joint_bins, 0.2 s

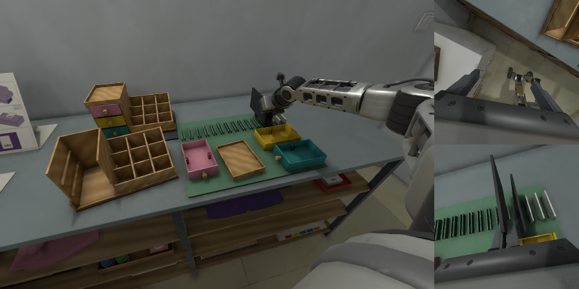R joints 75 69 -88 70 71 -37 27, 585 -541 956, 65 -17 -74, -25 -97 0, 5. L joints 105 67 -79 102 102 -113 38, 401 340 1158, 0 0 -100, 0 -100 0, 110. Torso joints 461. Base. Head -30 41. Camera 113 -42 1342, 65 -37 -66, -49 -87 0

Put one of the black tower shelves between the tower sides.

129 129 129 130 128 126 127 0 128 128 128 128 128 128 128 255 128 128 128 128 128 128
